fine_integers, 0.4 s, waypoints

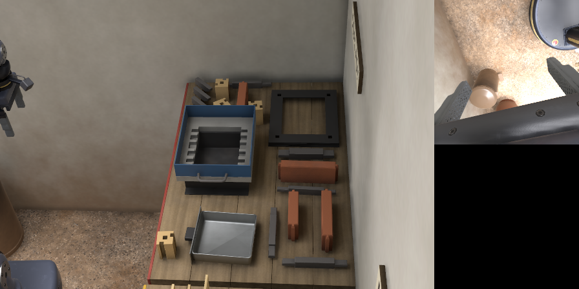R 32 491 282, 0 0 -100, 0 -100 0, 110. Base. Camera 738 -861 1465, -8 71 -69, 100 3 -8
3203,49133,28159,31406,0,6,11000,0,0,0

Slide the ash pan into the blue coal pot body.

4511,48784,28218,31406,0,6,9890,0,0,0
